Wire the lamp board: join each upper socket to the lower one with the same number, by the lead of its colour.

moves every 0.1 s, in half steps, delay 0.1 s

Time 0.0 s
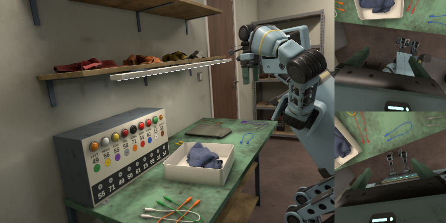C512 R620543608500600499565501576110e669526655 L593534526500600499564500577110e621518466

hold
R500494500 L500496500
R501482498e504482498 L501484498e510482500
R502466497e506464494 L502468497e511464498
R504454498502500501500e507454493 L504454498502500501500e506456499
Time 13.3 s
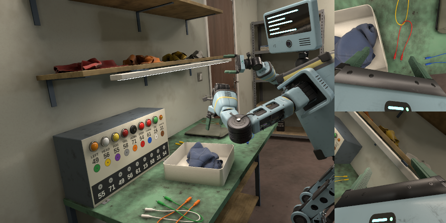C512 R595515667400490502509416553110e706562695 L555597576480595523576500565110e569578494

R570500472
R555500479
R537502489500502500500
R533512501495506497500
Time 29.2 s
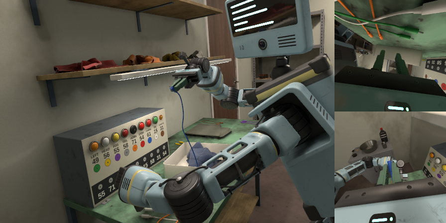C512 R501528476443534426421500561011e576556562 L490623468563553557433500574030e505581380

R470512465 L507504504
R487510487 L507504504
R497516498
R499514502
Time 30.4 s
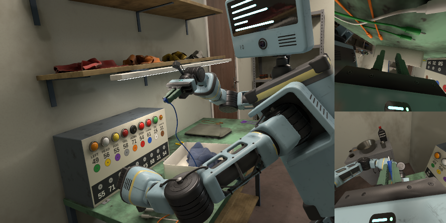C512 R495537469442534426421500561011e572559556 L492624469563553556433500574030e506581380

R500510500
R500506500
hold
hold
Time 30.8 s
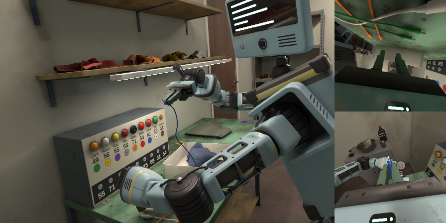C512 R495538469442534426421500561011e573561556 L492624469563553556433500574030e506581380

hold
hold
R500498500
R500496500
R500492500
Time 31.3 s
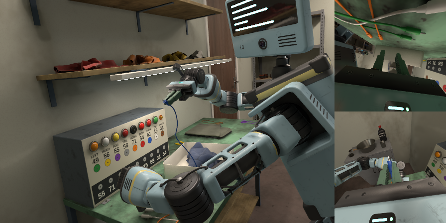C512 R495538469442534426421500561011e573561556 L492624469563553556433500574030e506581380

R500490500
R501488498
R500486500
R500484500
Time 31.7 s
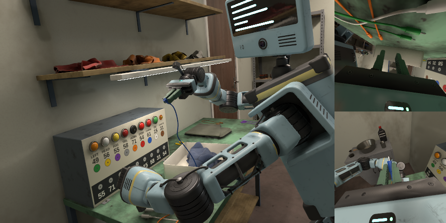C512 R495536469442534426421500561011e572560556 L492624469563553556433500574030e506581380

R500484500
R500486500
R500488500
R500492500
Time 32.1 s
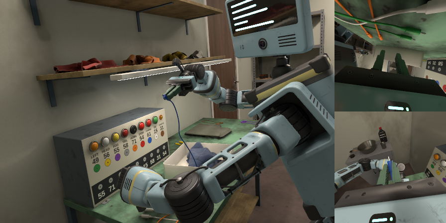C512 R495533469442534426421500561011e572557555 L492624469563553556433500574030e506581380

R500496500
hold
R500504500
R500508500
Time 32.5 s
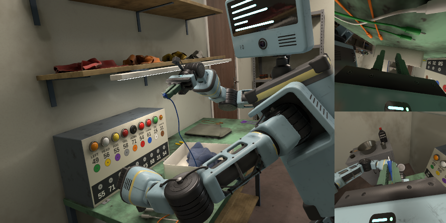C512 R495532469442534426421500561011e572557555 L492624469563553556433500574030e506581380

R500512500
R500514500
R500516500
R499516502
